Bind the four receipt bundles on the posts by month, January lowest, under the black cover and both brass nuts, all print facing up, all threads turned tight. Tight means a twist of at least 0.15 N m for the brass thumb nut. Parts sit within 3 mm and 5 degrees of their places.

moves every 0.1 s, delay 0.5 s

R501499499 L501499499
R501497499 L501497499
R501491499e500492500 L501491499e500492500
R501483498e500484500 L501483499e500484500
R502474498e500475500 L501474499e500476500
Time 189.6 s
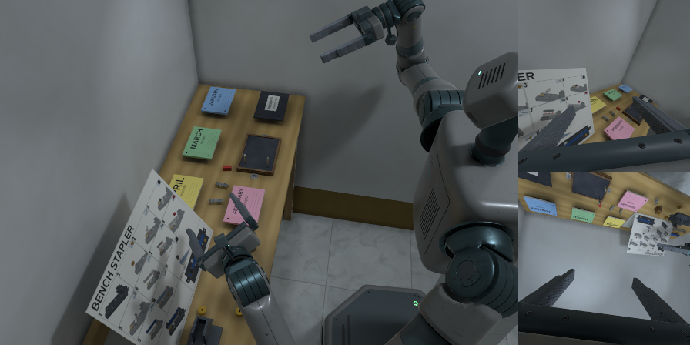C549 R539684529409538481513483402128e629732572 L469733422463529588577457547128e537763309

R502468498e499468502 L501468498e498471501
R502465499e499465503 L501465498e497470501
R501467499e499468502 L501468499e498471501
R501471499e500472500 L501472499e500473500
R501472498e500473500 L501473499e500473500
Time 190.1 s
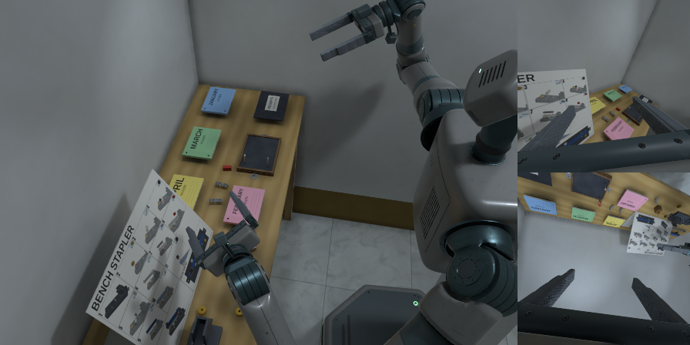C549 R539681529409538481513483402128e629729572 L469730422463529588577457547128e537761309

R501472498e500473500 L501472499e500473500
R501471498e500472500 L501472499e500473500
R501472498e500473500 L501472499e500473500
R501475499e501476499 L501475499e501475500
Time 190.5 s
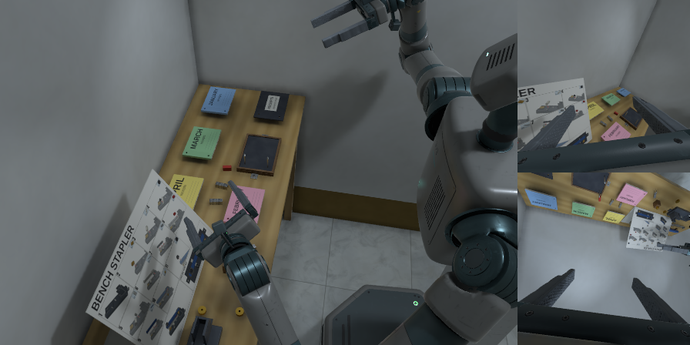C549 R539671529409538481513483402128e628719573 L469720422463529588577457547128e536751310

R501480499e502482497 L501480498e503478500
L501488498e503486500
hold
hold
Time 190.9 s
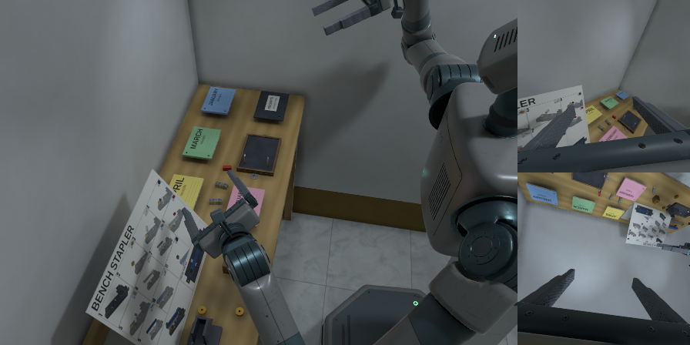C549 R539661529409538481513483402128e628709573 L469711422463530588577457547128e536742309

hold
L501498499
R502498498
hold
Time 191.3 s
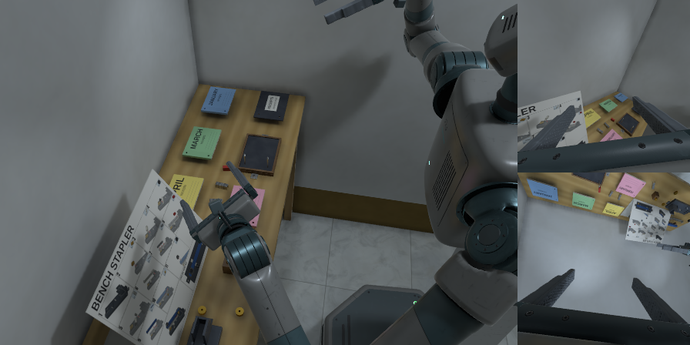C549 R539654529409538481513483402128e629702572 L469704422463530588577457547128e537734309

B503501501
B512505505
B526510510
B539515516
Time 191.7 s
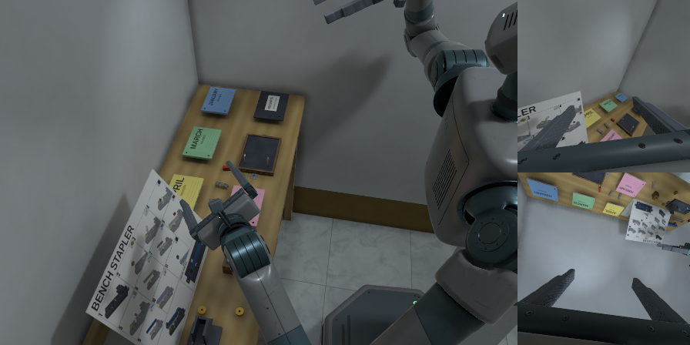C549 R539654529409538481513483402128e629702572 L469704422463530588577457547128e537734309

B547518519
B550519521
B548518519
B540516516
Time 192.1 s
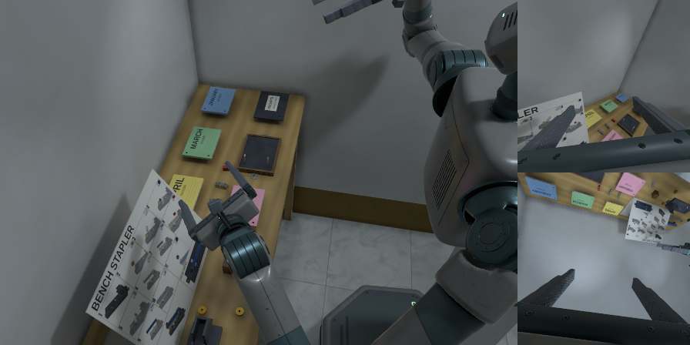C549 R536654528409537480514483402128e626702571 L468703420462529588577457548128e536734308

B528511511
B513505506
hold
hold
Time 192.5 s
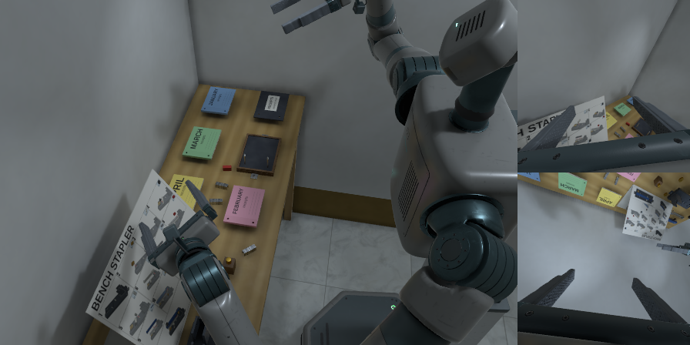C549 R507655516411538475519483403128e599702566 L445704405457530585573456552128e523734298

hold
hold
hold
hold
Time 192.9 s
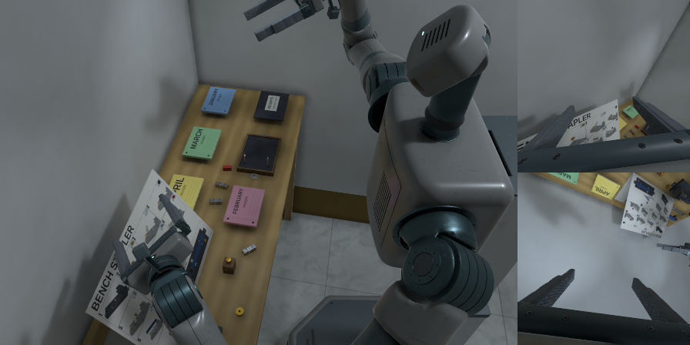C549 R494654509411538473522483404128e581703561 L435704397455529584572456554128e514734291

hold
hold
hold
hold
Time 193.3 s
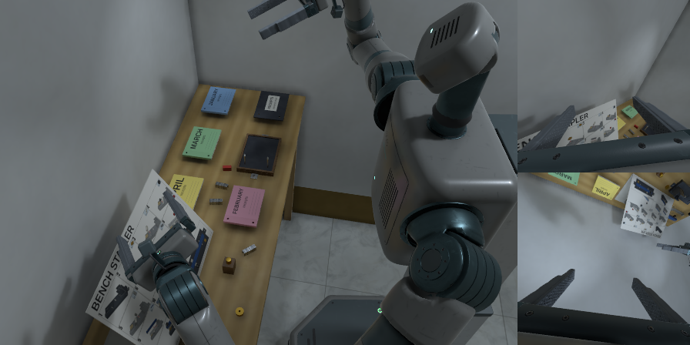C549 R496654510411537473522483404128e581702561 L437703398455530584572457554128e514734291

hold
R497511503502500499500
R494525508505499498500
R490543516507499496500
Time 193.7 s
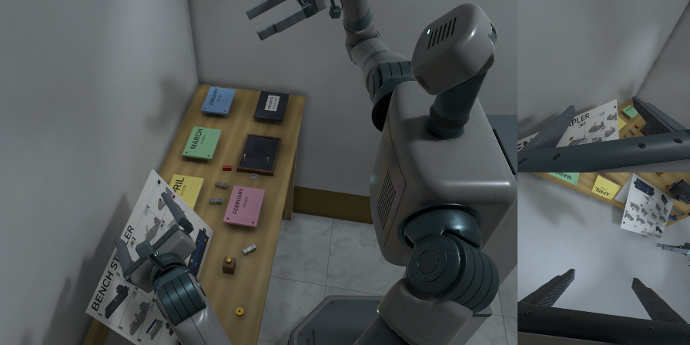C549 R496654510411538473522483404128e581702561 L436703397455529584572457554128e514734291

R487554520509498495500
R486561523511498494500
R485564523512498494500e518535479
R485564523511498494500e519531480
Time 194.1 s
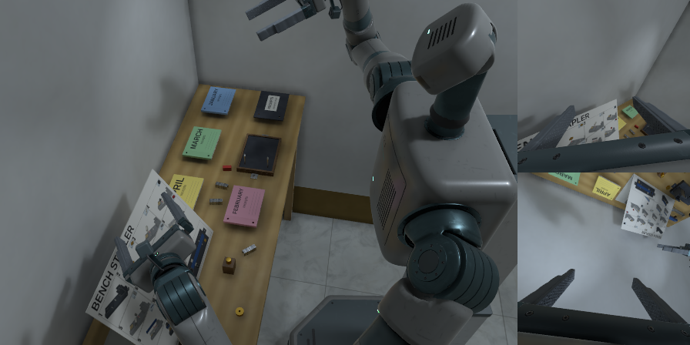C549 R495658511412539474522485404128e582705560 L436703397455529584572457554128e514734291

R485565523511497494500
R485564524511497494500
R484564525511497494500
R484564525511498493500
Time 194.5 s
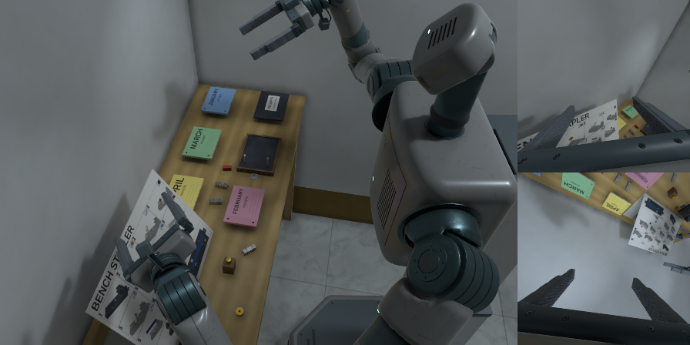C549 R490674518415546476524493403128e584715555 L436703398455530584572457554128e514734291

R484564525512497493500
R485562527513496493500
R484560530514496492500
R484558535515495490500
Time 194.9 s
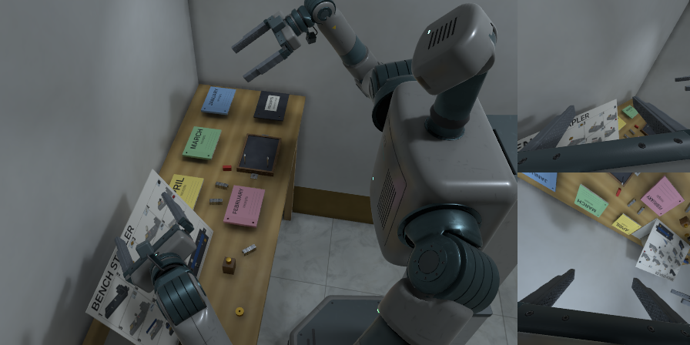C549 R484697526419554479528504404128e591725548 L436703397455530584572457554128e514734291

R483556538517494489500
R483553543518492487500
R483550546520491486500
R482545551521489484500
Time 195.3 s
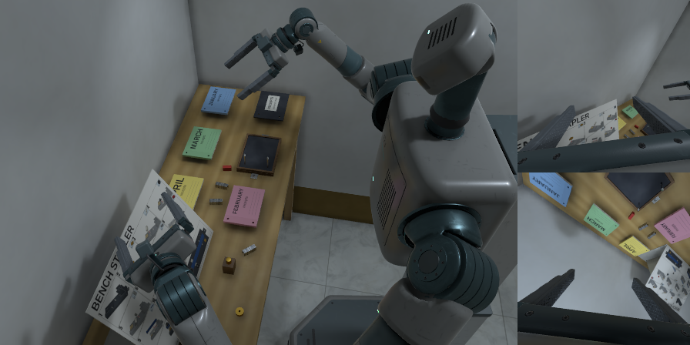C549 R478719535424563484533515407128e594730544 L436703397455530584572457554128e514734291

R482540554522488482500
R483534557522486481500
R484528559522486480500e453450525
R487522557520486480500e450459517
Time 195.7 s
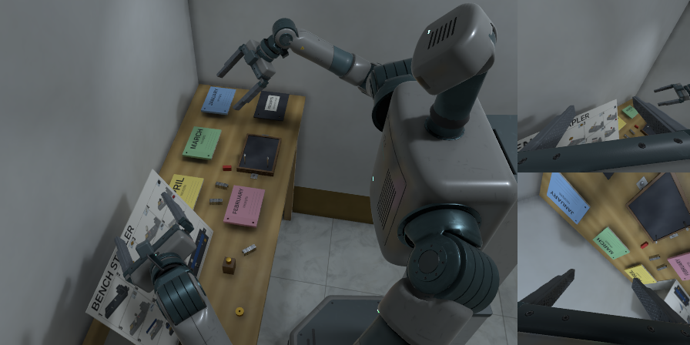C549 R472738548435575491543527414128e593726547 L436703398455530584572457554128e514734291

R489517553518487481500e449478506
R491514549516488482500e449494497
R490513547515488482500e447504490
R490514545515487481500e443506486
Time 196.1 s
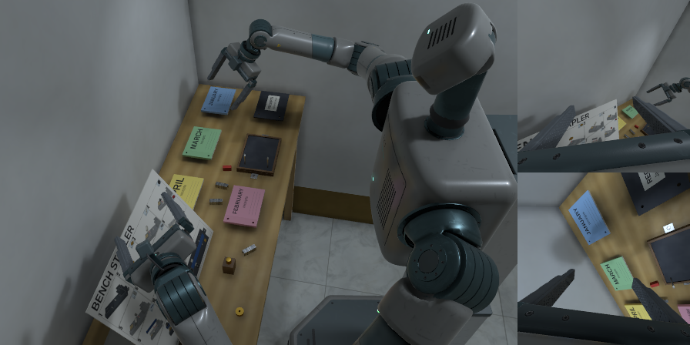C549 R465753566452588503562536430128e583712557 L436703398455530584572457554128e514734291

R489517544515486480500e438509481
R491527540515484476500e433511474
R494534533515484474500e432509471
R497535522513485476500e442505473
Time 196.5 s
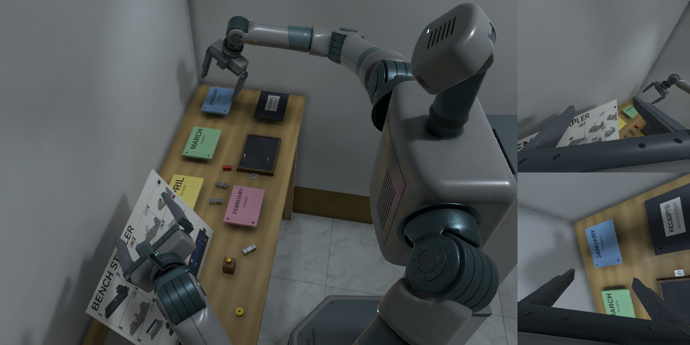C549 R461761585471595515579532449128e567702560 L436703398455530584572457554128e514734291

R500528512510488482500
R501515504506493489500
hold
R501499499
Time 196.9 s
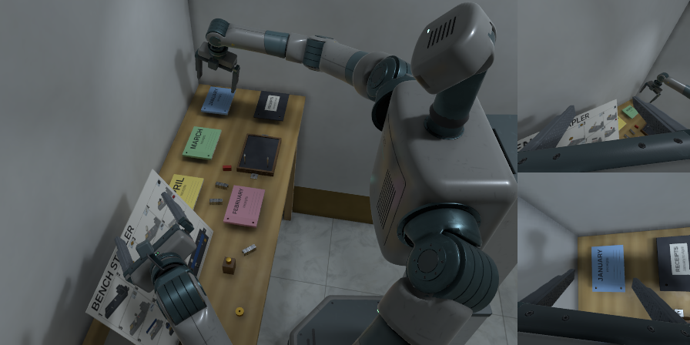C549 R458769600492596528593517468128e547705555 L436703398455530584572457554128e514734291

hold
hold
hold
hold
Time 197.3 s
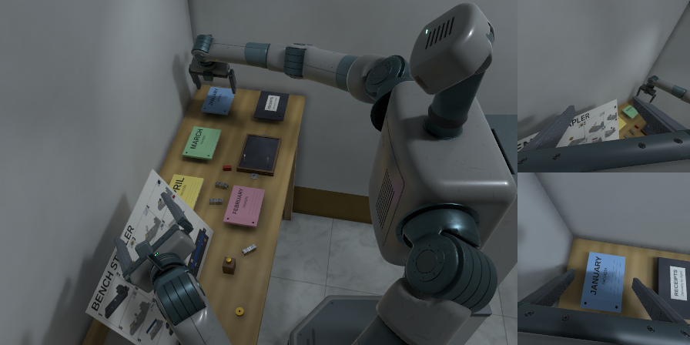C549 R457779604507592538598500482128e532707547 L436703397455530584572457554128e514734291

hold
R502496498
hold
hold
R502498498
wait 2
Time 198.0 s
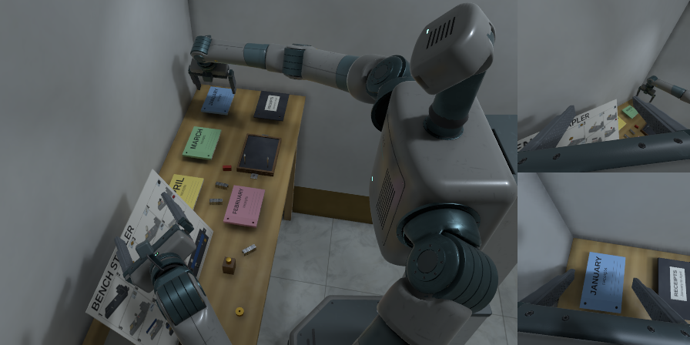C549 R457779604507592538598500482128e531707547 L436703397455530584572457554128e514734291

hold
R502509500500500500494
R504519500
R504525500
R503523500
R502520500
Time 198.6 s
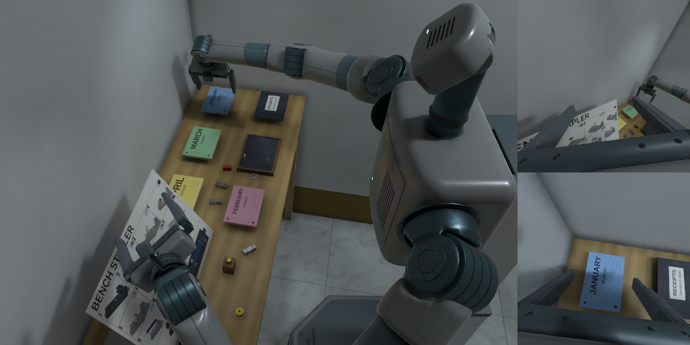C549 R457778604507592538598500482128e532707547 L436703398455530584572457554128e514734291

R502517499
R502510499501500501500
R502504499
hold
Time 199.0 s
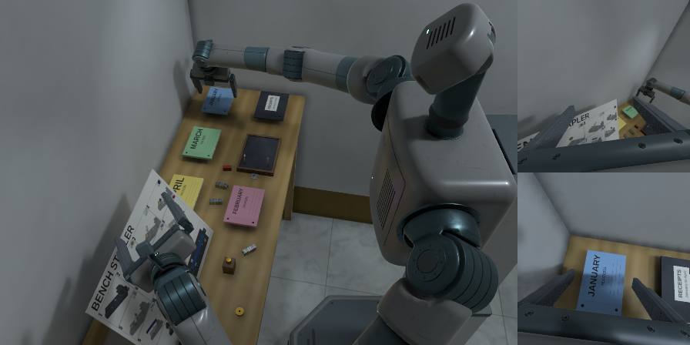C549 R458785604508592538598499482122e531708546 L436703397455530584572457554128e514734291

R501498499500500500478
hold
hold
hold
